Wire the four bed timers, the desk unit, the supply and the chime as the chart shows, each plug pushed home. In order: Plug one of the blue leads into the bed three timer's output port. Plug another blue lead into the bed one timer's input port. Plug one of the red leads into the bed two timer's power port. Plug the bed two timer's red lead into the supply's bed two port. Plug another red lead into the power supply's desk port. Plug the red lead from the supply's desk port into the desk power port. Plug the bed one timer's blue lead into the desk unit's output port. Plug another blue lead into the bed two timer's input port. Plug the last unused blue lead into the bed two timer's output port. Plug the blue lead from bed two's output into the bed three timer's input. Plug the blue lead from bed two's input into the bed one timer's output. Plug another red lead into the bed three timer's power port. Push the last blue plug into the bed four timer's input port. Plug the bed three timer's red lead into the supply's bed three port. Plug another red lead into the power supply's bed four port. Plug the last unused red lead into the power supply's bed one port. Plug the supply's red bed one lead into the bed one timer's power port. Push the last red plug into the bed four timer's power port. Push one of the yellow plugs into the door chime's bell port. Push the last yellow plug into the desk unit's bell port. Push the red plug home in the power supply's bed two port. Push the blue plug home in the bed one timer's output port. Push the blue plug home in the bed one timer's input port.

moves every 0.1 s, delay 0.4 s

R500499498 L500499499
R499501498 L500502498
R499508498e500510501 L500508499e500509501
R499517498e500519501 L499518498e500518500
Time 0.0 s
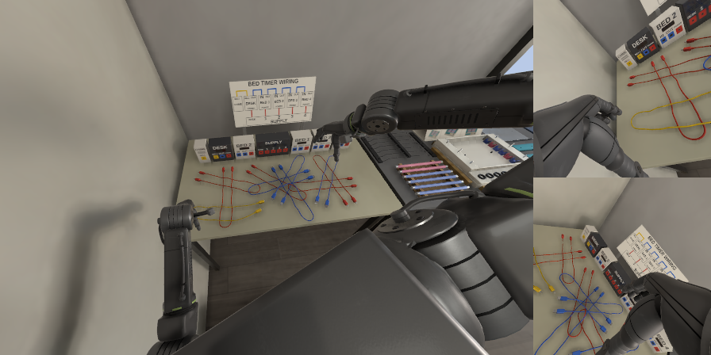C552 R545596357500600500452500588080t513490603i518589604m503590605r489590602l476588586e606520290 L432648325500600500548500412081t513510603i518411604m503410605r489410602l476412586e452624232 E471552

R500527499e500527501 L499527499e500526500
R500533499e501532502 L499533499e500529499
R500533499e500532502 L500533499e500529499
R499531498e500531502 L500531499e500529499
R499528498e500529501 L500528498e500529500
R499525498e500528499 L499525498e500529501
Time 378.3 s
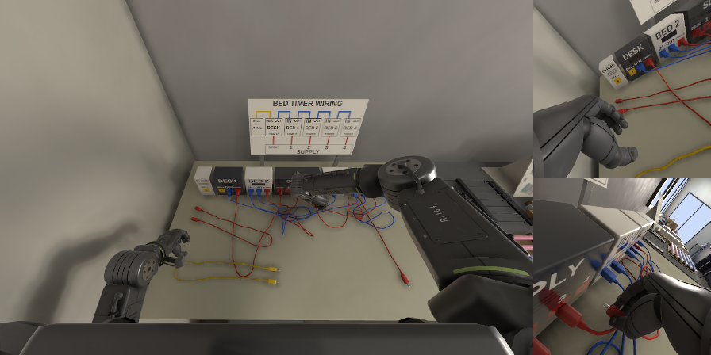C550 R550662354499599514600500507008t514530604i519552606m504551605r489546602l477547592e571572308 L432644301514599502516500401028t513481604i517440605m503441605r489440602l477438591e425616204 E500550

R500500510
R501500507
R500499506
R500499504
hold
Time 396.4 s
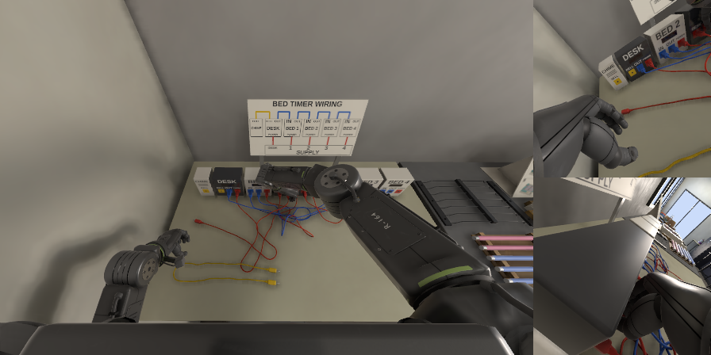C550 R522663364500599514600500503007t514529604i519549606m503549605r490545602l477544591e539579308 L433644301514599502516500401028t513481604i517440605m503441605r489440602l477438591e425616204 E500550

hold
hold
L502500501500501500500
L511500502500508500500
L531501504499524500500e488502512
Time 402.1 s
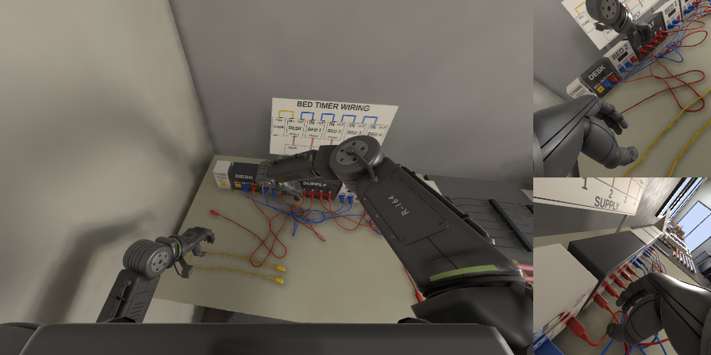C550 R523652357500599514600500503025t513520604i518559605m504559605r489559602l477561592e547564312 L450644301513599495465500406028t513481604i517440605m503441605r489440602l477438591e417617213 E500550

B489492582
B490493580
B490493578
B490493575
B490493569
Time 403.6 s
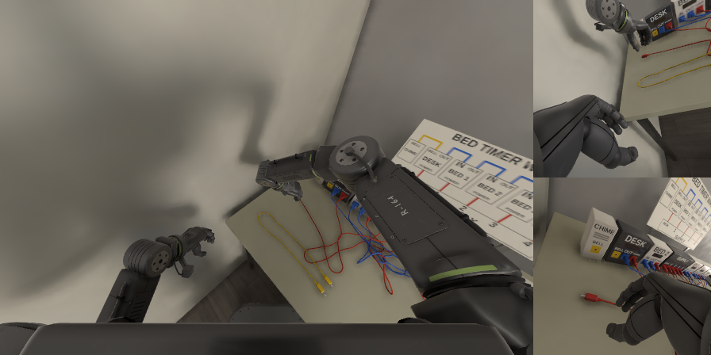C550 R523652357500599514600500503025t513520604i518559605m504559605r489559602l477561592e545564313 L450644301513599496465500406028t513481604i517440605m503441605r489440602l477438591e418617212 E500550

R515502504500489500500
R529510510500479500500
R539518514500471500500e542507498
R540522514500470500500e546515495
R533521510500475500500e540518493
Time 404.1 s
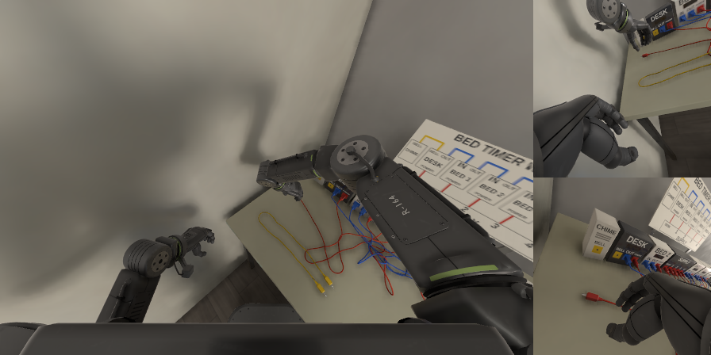C550 R524652358500599514600500506025t513520604i518559605m504559605r489559602l477561592e546563313 L450644301513599495465500406028t513481604i517440605m503441605r489440602l477438591e418617211 E500550

R521514506
R511508502501492500500
hold
R501500500
hold
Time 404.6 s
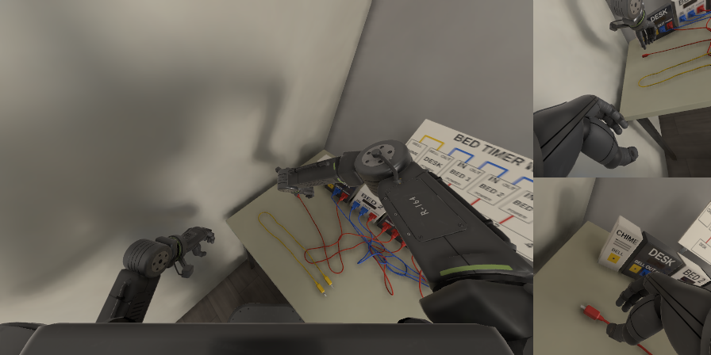C550 R536659362495599512592500538025t513520604i518559605m504559605r489559602l477561592e558566312 L450644301513599495465500406028t513481604i517440605m503441605r489440602l477438591e417617211 E500550

hold
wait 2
R499499499
hold
R499499500
hold
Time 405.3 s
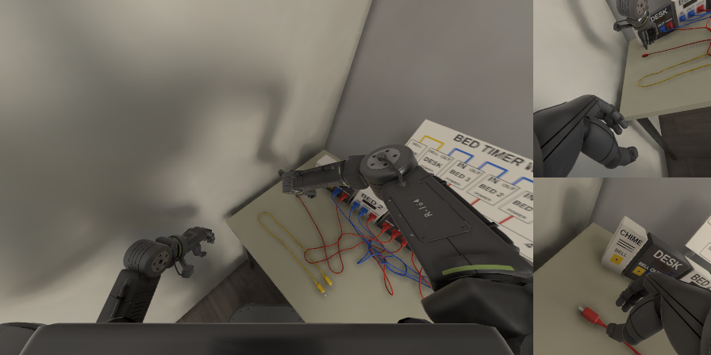C550 R538661363495599513591499543025t513520604i518559605m504559605r489559602l477561592e562568311 L450645301513599495465500406028t513481604i517440605m503441605r489440602l477438591e418617211 E500550

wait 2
R497503504e497509498
R494506510e492517497
R492512514e488526494
R492517515500501501500e484530492
R495521512
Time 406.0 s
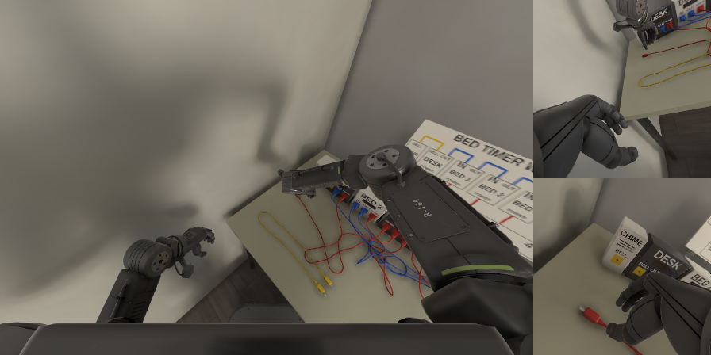C550 R537661363495599513591499542025t513520604i518559605m504559605r489559602l477561592e562568311 L450645301513599495465500406028t513481604i517440605m503441605r489440602l477438591e418617211 E500550

R497522507
R499518503500500500500
R499514501
R500508500
hold
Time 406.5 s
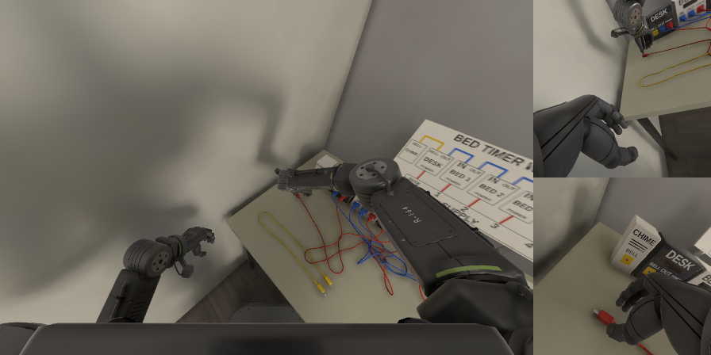C550 R535666368494599512591500542025t513520604i518559605m504559605r489559602l477561592e557576309 L450645301513599495465500406028t513481604i517440605m503441605r489440602l477438591e418617211 E500550

hold
hold
hold
Rt500505500i500496500m500495500r500495500l500495500
hold
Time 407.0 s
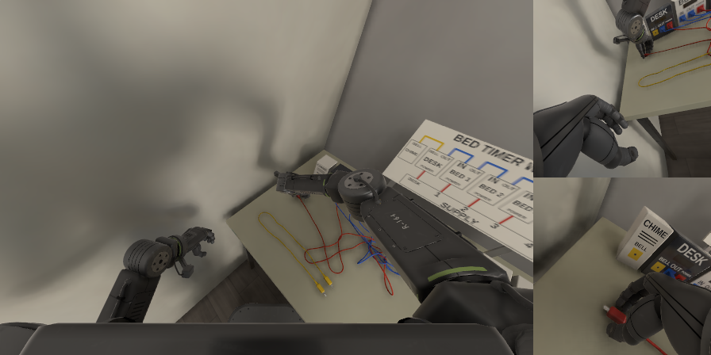C550 R534671370494599512591500542025t513520604i518559605m504559605r489559602l477561592e553582307 L450645301513599495465500406028t513481604i517440605m503441605r489440602l477438591e418617211 E500550

Ri500496500m500495500r500495500l500495500
Rt500504500i500496500m500495500r500495500l500495500
Rt500504500i500496500m500495500r500495500l500495500
Rt500504500i500496500m500495500r500495500l500495500
Ri500496500m500499500r500495500l500495500
Rt499500499i500495500r500495500l500495500
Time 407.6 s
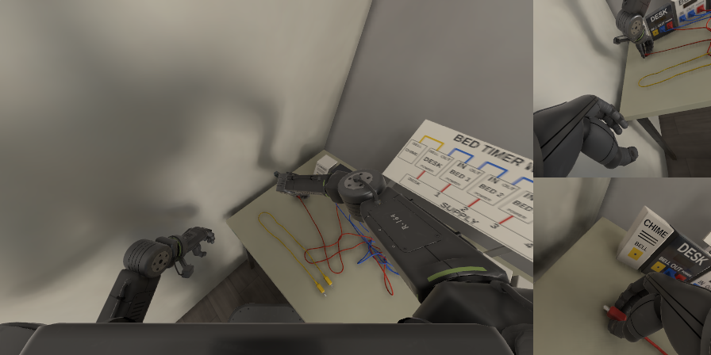C550 R534671370494599512591500542016t513525604i518555605m504554605r489554602l477556592e553582307 L450645301513599495465500406028t513481604i517440605m503441605r489440602l477438591e418617211 E500550

Rt500507498i500497499m500497499
Rt501519493i499493497m500494497
Rt503529487i499488494m500491496
Rt503529486i499486494
Rt503527487i499485494m500491496r501495498
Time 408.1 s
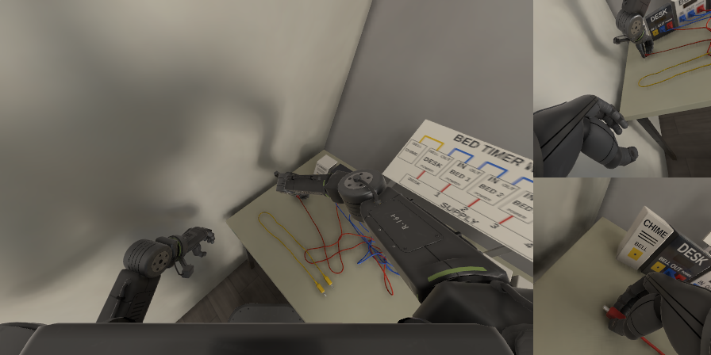C550 R534671370494599512591500542012t513526605i518550606m504551606r489546602l477548592e553582307 L450645301513599495465500406028t513481604i517440605m503441605r489440602l477438591e418617211 E500550

hold
Rt502526488i500484494
Rt502527487m501491496r500497499
hold
hold
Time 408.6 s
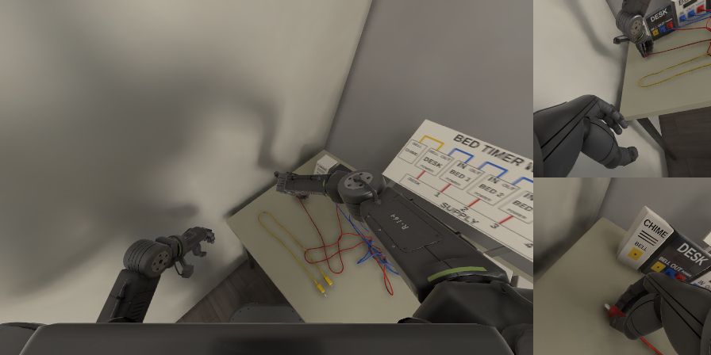C550 R534671370494599512591500542008t514530604i517552605m503550606r490545602l477547592e553582307 L450645301513599495465500406028t513481604i517440605m503441605r489440602l477438591e418617211 E500550

R501496499
R501489499
R502478496500502500500
R503467492500506500500
R506462483500513500500
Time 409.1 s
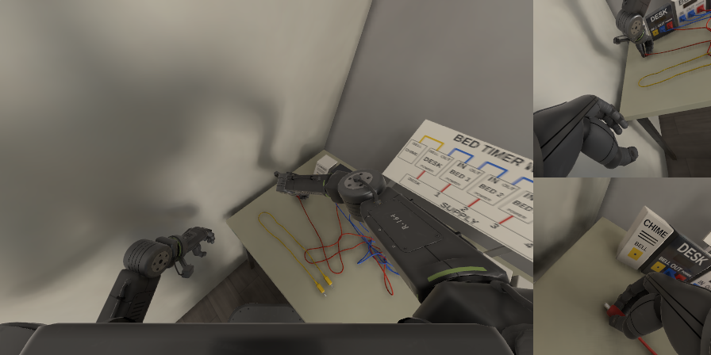C550 R534671370494599512591500542008t515530604i519552606m503550606r489544602l477547592e553582307 L450645301513599495465500406028t513481604i517440605m503441605r489440602l477438591e418617211 E500550

R511465472500520500500e520471508
R515474463500524500500e517470507
R518485458500523500500e513471506
R517493460500519500500e508476505
R514497468499513500500e506482503
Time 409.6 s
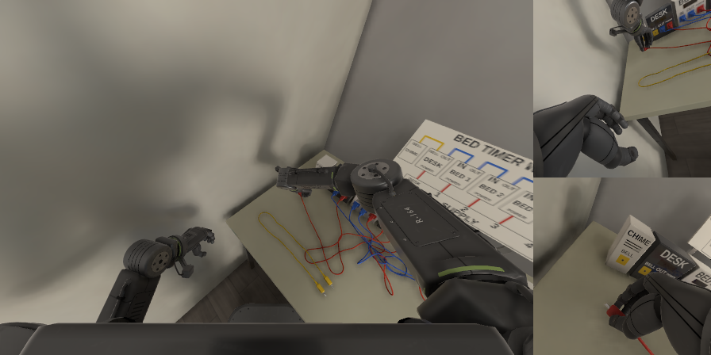C550 R535661367495599513594500535008t515530604i519552606m503550606r489544602l477547592e558576309 L450645301513599495465500406028t513481604i517440605m503441605r489440602l477438591e418617211 E500550

R510499478e503488502
hold
hold
hold
R500499498
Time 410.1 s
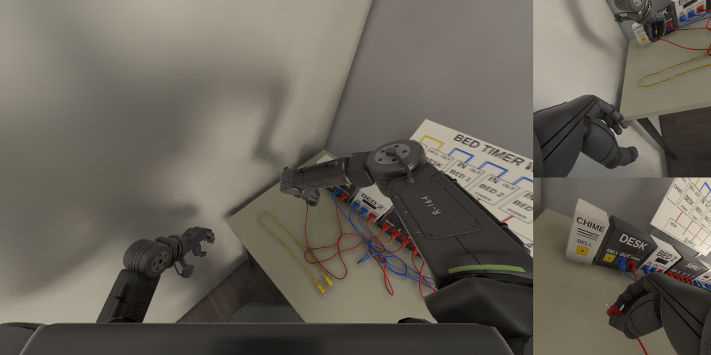C550 R541656353498599514600501510008t515530604i519552606m503550606r489544602l477547592e564565311 L450644301513599495465500406028t513481604i517440605m503441605r489440602l477438591e418617211 E500550

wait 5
B500500499
B500498492
B500495481
B499493468
R503500499 B499491458
